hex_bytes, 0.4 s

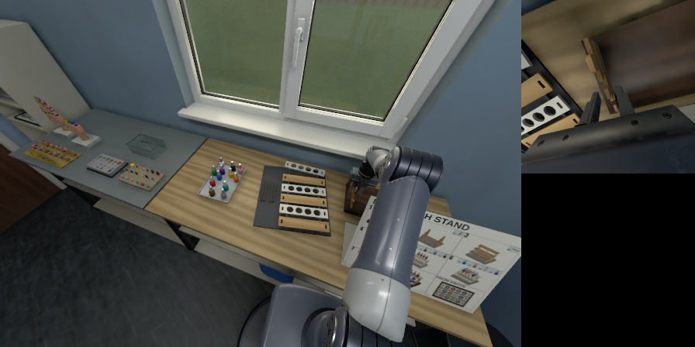R 452 726 535, 1 100 2, 93 0 -37, 30. Base. Camera 810, 0 75 66, 100 0 0

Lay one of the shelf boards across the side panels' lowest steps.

4B664979C7E87FBAF37F7800800800
